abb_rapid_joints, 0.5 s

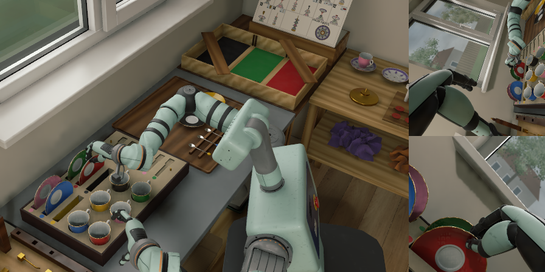R joints 112 55 -84 106 61 -113 139, 701 -143 121, 55 -20 -81, 75 -30 59, 0, tips 13 33 104, 20 43 105, 6 42 104. L joints 29 87 48 114 142 -81 -5, 470 311 330, 58 -26 -77, -30 81 -50, 81, tips 13 10 103, 18 -89 104, 3 -90 105. Torso joints 73. Camera 241 1026 1259, 7 -77 -64, -99 -15 7
T_ROB_R: MoveAbsJ [111.8,54.8,-84.0,106.2,61.1,-113.4,139.3], vmax, fine, tool0;
T_ROB_R: g_MoveTo 0.0;
T_ROB_R: Set_thumb [13.5,33.2,103.9];
T_ROB_R: Set_index [19.9,43.1,105.4];
T_ROB_R: Set_middle [6.5,42.2,103.9];
T_ROB_L: MoveAbsJ [29.0,87.3,48.4,113.5,142.3,-80.7,-5.4], vmax, fine, tool0;
T_ROB_L: g_MoveTo 80.6;
T_ROB_L: Set_thumb [12.7,10.4,103.3];
T_ROB_L: Set_index [17.8,-89.1,104.2];
T_ROB_L: Set_middle [3.4,-89.6,105.2];
Set_torso [73.4];

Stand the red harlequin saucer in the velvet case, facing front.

T_ROB_R: MoveAbsJ [111.7,54.8,-84.0,105.2,60.4,-112.0,138.2], vmax, fine, tool0;
T_ROB_R: Set_thumb [15.8,54.5,93.5];
T_ROB_R: Set_index [17.6,34.2,101.4];
T_ROB_R: Set_middle [4.4,33.5,99.2];
T_ROB_L: MoveAbsJ [29.0,87.4,48.2,113.4,142.3,-80.6,-5.5], vmax, fine, tool0;
T_ROB_L: Set_thumb [12.7,10.3,103.3];
T_ROB_L: Set_index [17.8,-89.0,104.3];
T_ROB_L: Set_middle [3.4,-89.5,105.3];
